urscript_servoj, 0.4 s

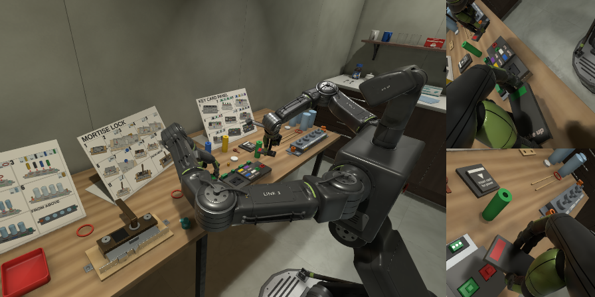R joints 109 17 -113 101 85 -101 146, 470 -115 125, 0 0 -100, 39 -92 0, 36, tips 16 23 124, 23 74 125, 6 74 125, -10 43 56, -22 41 51. L joints 89 60 -80 81 124 -90 -76, 462 299 163, -1 0 -100, 18 98 0, 84, tips 15 2 125, 24 -97 126, 6 -97 125, -10 -43 56, -22 -42 51. Torso joints 362. Base. Camera -62 779 703, 59 -64 -50, -71 -70 7
servoj([1.9095, 0.2881, -1.9773, 1.7578, 1.4831, -1.7628, 2.5501]) # right
rq_move(160) # right
set_thumb([0.016, 0.023, 0.124]) # right
set_index([0.023, 0.074, 0.125]) # right
set_middle([0.006, 0.074, 0.125]) # right
set_ring([-0.010, 0.043, 0.056]) # right
set_little([-0.022, 0.041, 0.051]) # right
servoj([1.5468, 1.0450, -1.4037, 1.4193, 2.1672, -1.5743, -1.3282]) # left
rq_move(32) # left
set_thumb([0.015, 0.002, 0.125]) # left
set_index([0.024, -0.097, 0.126]) # left
set_middle([0.006, -0.097, 0.125]) # left
set_ring([-0.010, -0.043, 0.056]) # left
set_little([-0.022, -0.042, 0.051]) # left
set_torso([0.362])
set_base([0.000, 0.000, 0.0000])

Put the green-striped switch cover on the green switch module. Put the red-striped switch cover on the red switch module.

servoj([1.8456, 0.1610, -2.0510, 1.5214, 1.6746, -1.7824, 2.8096]) # right
rq_move(198) # right
set_thumb([0.017, 0.042, 0.120]) # right
set_index([0.022, 0.065, 0.124]) # right
set_middle([0.006, 0.064, 0.122]) # right
set_little([-0.021, 0.041, 0.052]) # right
servoj([1.5474, 1.0447, -1.4035, 1.4203, 2.1675, -1.5741, -1.3265]) # left
rq_move(72) # left
set_thumb([0.016, -0.020, 0.126]) # left
set_index([0.023, -0.085, 0.127]) # left
set_middle([0.005, -0.085, 0.125]) # left
set_ring([-0.011, -0.043, 0.056]) # left
set_base([0.000, 0.000, 0.0002])
